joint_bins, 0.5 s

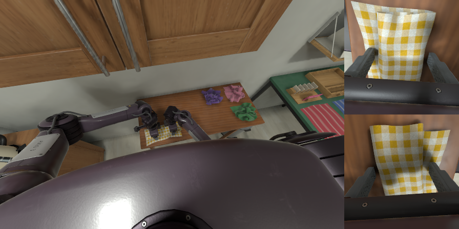R joints -1 3 -24 88 -28 -85 -43, 392 -64 778, 0 0 -100, -100 -6 0, 90. L joints 55 20 -98 82 -64 -29 61, 381 51 778, 0 0 -100, 100 6 0, 90. Torso joints 838. Base. Head -12 63. Camera 117 -13 1529, 44 -9 -89, -20 -98 0

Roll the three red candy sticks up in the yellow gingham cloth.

128 127 128 127 128 128 128 199 128 128 128 127 128 128 128 197 128 128 128 128 128 128
